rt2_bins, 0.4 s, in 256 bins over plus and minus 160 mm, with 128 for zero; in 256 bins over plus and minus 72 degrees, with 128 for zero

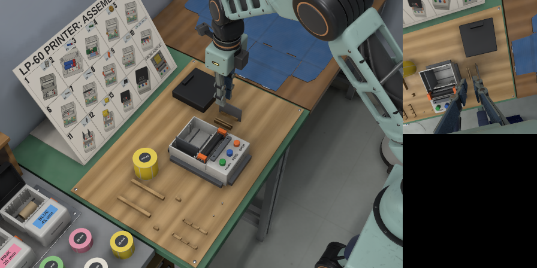R 536 -145 114, 0 0 -100, -1 -100 0, 18. Base. Camera 120 628 1093, 32 -52 -79, -85 -53 0

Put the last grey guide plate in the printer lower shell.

0 126 108 108 128 128 128 222 128 128 128
